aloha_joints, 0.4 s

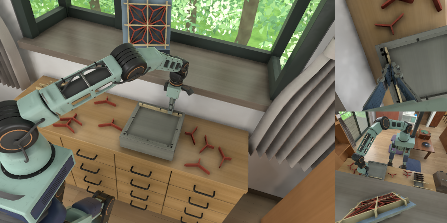R joints 41 69 23 56 -24 60 -110, 596 -335 112, 1 1 -100, -100 -1 -1, 5. Torso joints 285. Base. Camera -269 -451 934, 71 11 -69, 26 -96 12
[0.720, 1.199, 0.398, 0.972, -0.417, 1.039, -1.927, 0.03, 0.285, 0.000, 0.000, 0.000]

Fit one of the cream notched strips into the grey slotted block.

[0.711, 1.199, 0.389, 0.977, -0.423, 1.029, -1.916, 0.00, 0.285, 0.000, 0.000, 0.000]
